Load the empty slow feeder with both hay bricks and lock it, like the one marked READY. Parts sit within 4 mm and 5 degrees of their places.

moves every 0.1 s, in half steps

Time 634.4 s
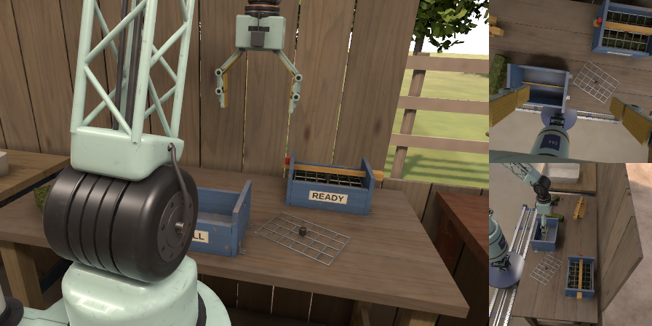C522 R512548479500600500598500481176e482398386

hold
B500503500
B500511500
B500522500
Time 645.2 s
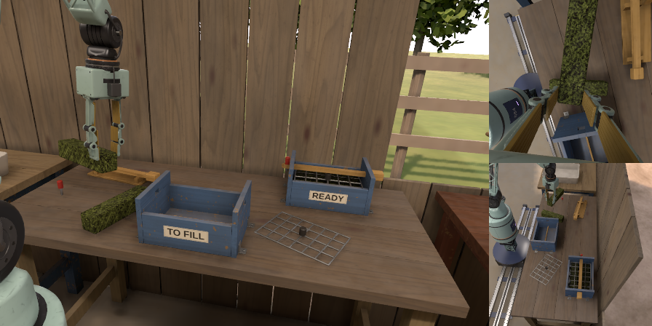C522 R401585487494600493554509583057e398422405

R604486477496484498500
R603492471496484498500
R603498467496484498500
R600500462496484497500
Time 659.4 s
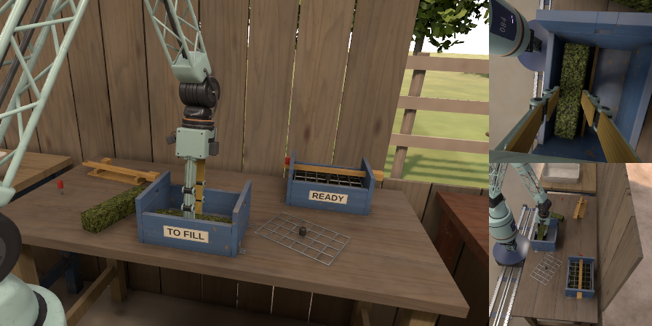C522 R469619461496598481518519596055e438436424

R501458506500498498527
R493436509500494498500
R479426513502488500500
R458426517502478500500
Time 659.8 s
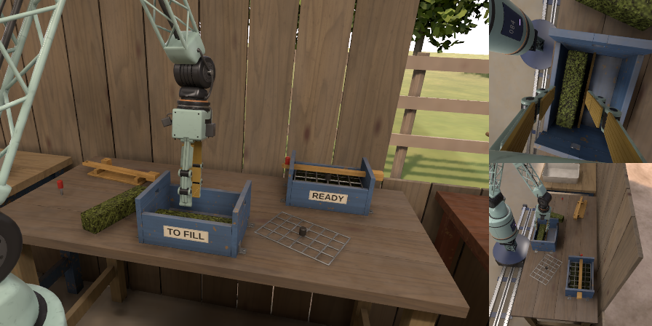C522 R466605463498598482512518598082e431431416

R443432525504468500500
R433444530504462502500
R431452529504462503500
R431462530504462503500
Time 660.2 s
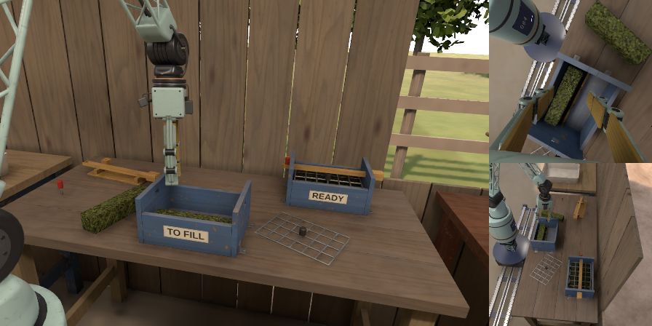C522 R452593469504599486485515598082e417425407

R431468529506464503500
R431478529507464505500
R431486527505462507500
R433498528505462507500
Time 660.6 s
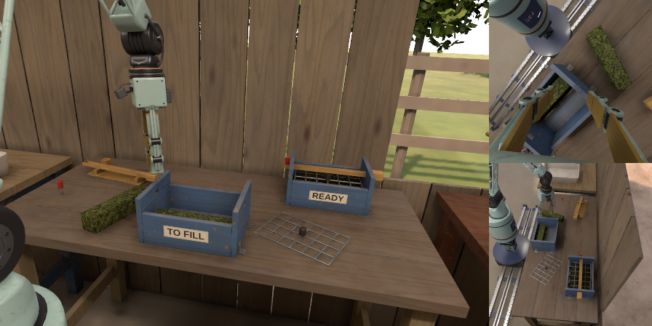C522 R437589475506599491458511590082e409422403

R431508529505464507500
R431524529505464507500
R431536529505462507500
R431546529507462507500
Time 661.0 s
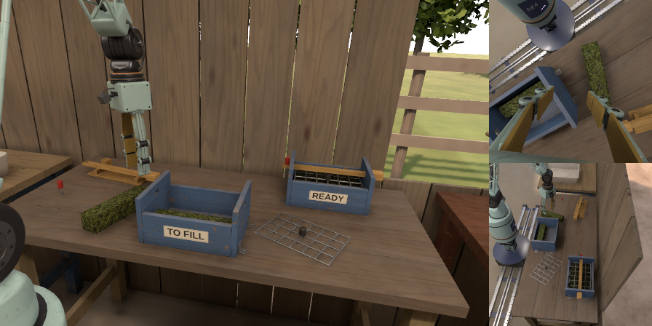C522 R423594481505600495434508575082e404423406

R431552529507464507500
R433560526505464509500
R437562526505466509500
R446556521505470507500
